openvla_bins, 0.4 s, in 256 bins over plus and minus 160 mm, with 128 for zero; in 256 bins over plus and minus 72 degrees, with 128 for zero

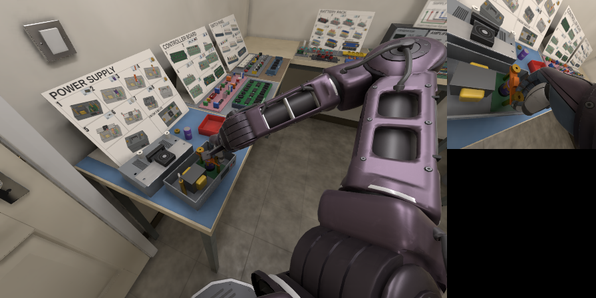R -17 29 530, 0 71 71, -42 -64 64, 17, tips 13 25 104, 19 54 105, 4 54 105, -8 34 50, -18 33 45. Base. Head -31 46. Camera 483, 0 -70 -72

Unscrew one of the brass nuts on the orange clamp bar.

128 128 128 128 82 80 6 128 128 128 128 128 128 128 128 128 128 128 127 128 129 128 128 128 128 128 128
